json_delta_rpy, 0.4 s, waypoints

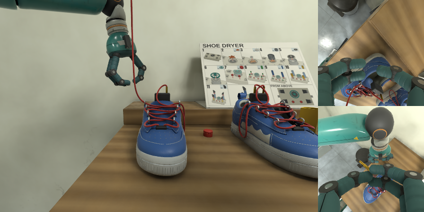R 511 69 391, 46 37 -81, 70 -71 7, 0, tips 0 -6 130, 12 6 131, -12 2 130. L 623 86 148, 3 -21 -98, 67 -72 17, 17, tips 0 18 130, 12 -17 131, -12 -17 130. Base. Head 0 10. Camera 188 0 159, 98 0 -17, 0 -100 0

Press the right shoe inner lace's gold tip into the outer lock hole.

{"right": {"position": {"x": 4.9, "y": -6.0, "z": -55.0}, "rotation": {"roll": -24.9, "pitch": -3.9, "yaw": 4.7}, "thumb": {"thumb_x": 0.0, "thumb_y": 3.3, "thumb_z": -2.2}, "index": {"index_x": 0.0, "index_y": -3.9, "index_z": -2.0}, "middle": {"middle_x": 0.0, "middle_y": -1.6, "middle_z": -0.8}}, "left": {"position": {"x": 0.0, "y": 0.3, "z": -0.1}, "thumb": {"thumb_x": 0.0, "thumb_y": -0.1, "thumb_z": 0.0}, "index": {"index_x": 0.0, "index_y": -0.2, "index_z": 0.0}, "middle": {"middle_x": 0.0, "middle_y": -0.6, "middle_z": 0.3}}, "head": {"pan": 0.1, "tilt": 0.0}}
